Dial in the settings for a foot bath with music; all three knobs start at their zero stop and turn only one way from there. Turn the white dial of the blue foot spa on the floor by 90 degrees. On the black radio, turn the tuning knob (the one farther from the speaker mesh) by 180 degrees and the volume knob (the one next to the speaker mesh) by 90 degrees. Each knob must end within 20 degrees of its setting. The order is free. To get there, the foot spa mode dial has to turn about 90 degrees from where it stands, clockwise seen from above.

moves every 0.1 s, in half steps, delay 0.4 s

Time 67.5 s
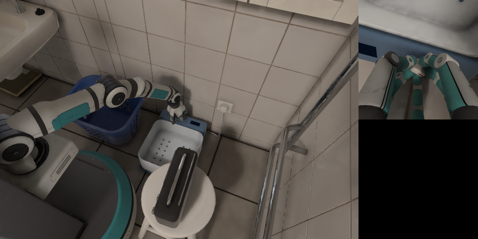C557 R496799450512599512451496587019t500483646i514496645m510517647r489511645l486496645e434670390

R502496502512584509500t500523486i473507481m483470476r521480479l526508480
R502498500512586509500t500525483i470508477m480467471r522477475l529509476
R502498500514584509500t500527481i467509473m477465467r524474471l532509473
R502498502514584509500t500528480i466509471m475465464r524474470l533509471
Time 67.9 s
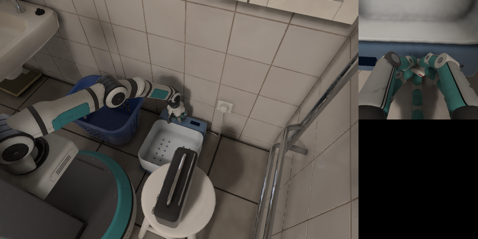C557 R496799450512599511489490599019t500483646i514496645m511517647r489511645l486496645e433670390

R502498502512586509500i466510470m475473469r522473470l534509470
R504498502512582509500r521473471l534509471
R504498502510566506500m475473470r521474472
R504498502508548504500
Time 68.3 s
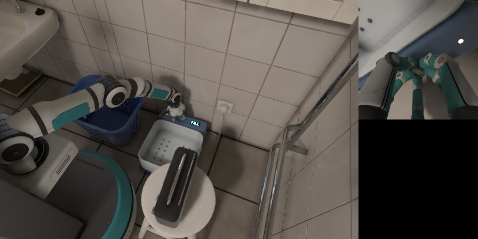C557 R496799450512599511551484585014t500485645i514496645m513510645r491510645l486497645e433670390

R506498502506526502500t500525482i467510471m477478474r520475473l532508472
Rt500524482i468511472l532507473
Rm477479475r520476474
hold
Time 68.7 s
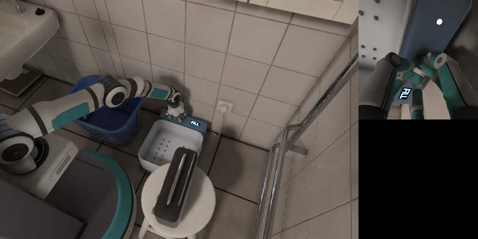C557 R496799450512599511586484549010t500486645i513495645m512506643r491509644l487498644e433670390

R500498500500500500500
hold
hold
hold
R500498500500500500500
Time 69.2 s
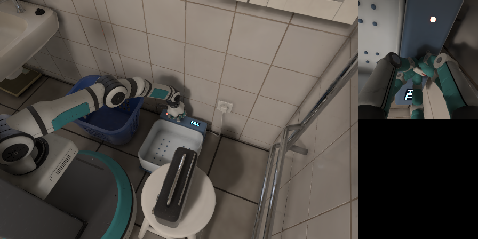C557 R496799450512599511588484545010t500486645i513495645m512506643r491509644l487498644e433670390

hold
hold
Ri469511472m476479475
Rt500523483i470511473m478478475l531507474
Rt500519486i475509478m480482480r518480479l526505479
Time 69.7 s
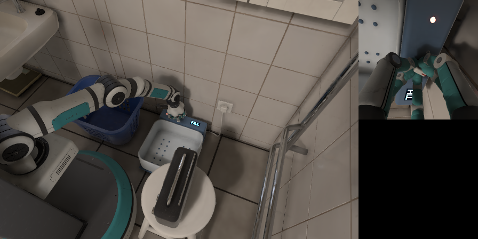C557 R496799450512599510588485545010t500487645i513495645m512506643r491509644l487498644e433670390

Rt500503495i493503491m491496493r507495492l508500492
Rt500486501i514497501m501515502r495512501l487494501
Rt500481502i522495503m505520503r491517503l480492503
Rt500481504m508521504r490519504l478492505
Rt500491502i512497503m507518503r493511503l489496503
R498498498t500498501i504499501m503506501r497503501l497498501
Rm499500500
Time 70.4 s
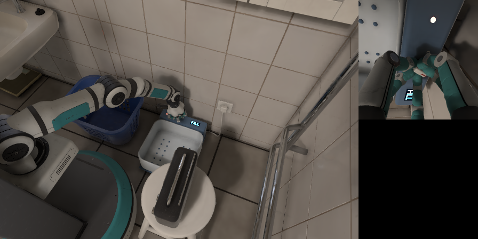C557 R495799450512599510588485545021t500479644i517494643m513511643r489514643l483495643e433670390

R500484500502498498500i499500500m499497500
R504460500t500499500l501500500
R502434496504500498500
R493420488504500498500m500499500
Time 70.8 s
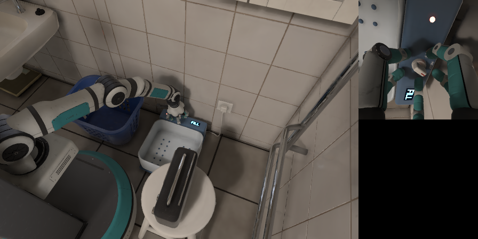C557 R496799450512599510588485545052t500467647i533490647m520530647r481528647l467490647e433670390

R481414481504500496500i499500500m501499500
R475414477504500494500
R473418475504500496500
R473426475504500496500
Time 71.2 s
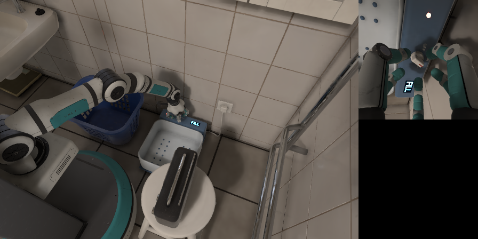C557 R496789450513598513587482545051t500467647i532490646m519527647r481527647l468490647e435654390

R477436479
R483446483502500498500
R489464487
hold
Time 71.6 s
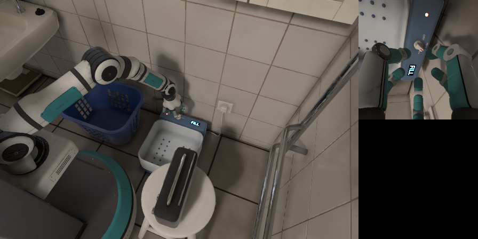C557 R491771445517597516587477545050t500466647i532490646m520527647r481527647l468490647e432630388

R498498498500502500500
R500500500
hold
hold
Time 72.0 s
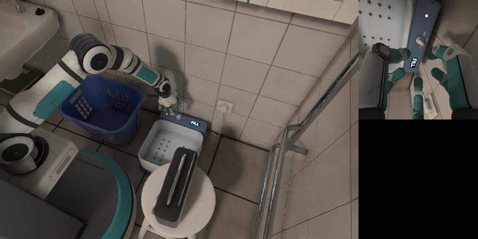C557 R487761442518597518586475544050t500466647i532490646m520527647r481527647l468490647e430621386

hold
hold
hold
hold
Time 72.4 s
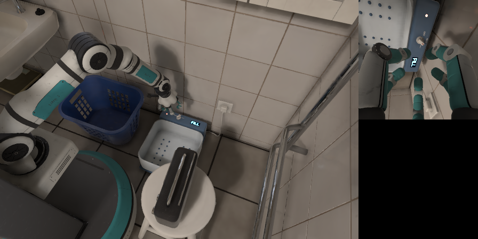C557 R487762442519597518587475543050t500466647i532490646m520527647r481527647l468490647e430622386

hold
hold
hold
hold
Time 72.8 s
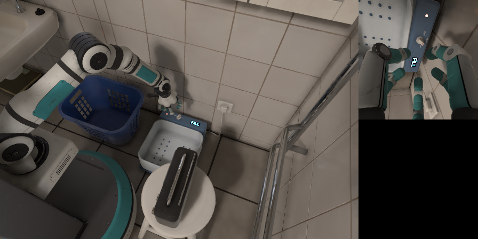C557 R487762442519597518587475543050t500466647i532490646m520527647r481527647l468490647e430622386

hold
hold
hold
hold
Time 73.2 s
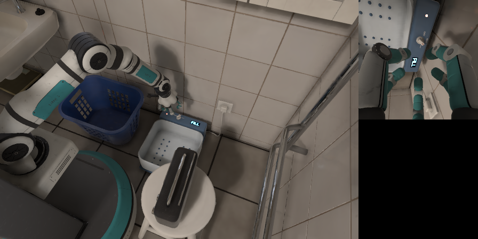C557 R487762442519597518587475543050t500466647i532490646m520527647r481527647l468490647e430622386

done
